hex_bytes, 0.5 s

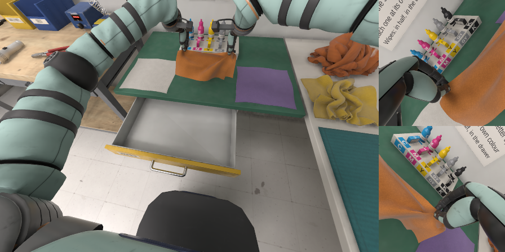R 143 290 486, 0 100 0, 17 0 99, 0, tips 14 41 101, 17 51 105, 3 49 105. L -34 295 533, 0 100 0, -34 0 -94, 0, tips 15 -41 101, 16 -50 106, 4 -44 103. Base. Head 10 46. Camera 1243, -4 87 49, 100 4 0

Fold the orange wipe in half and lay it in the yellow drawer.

800800800800800800FFF800800800800800800800800800800800800800800800FFF800800800800800800800800800800800800800800
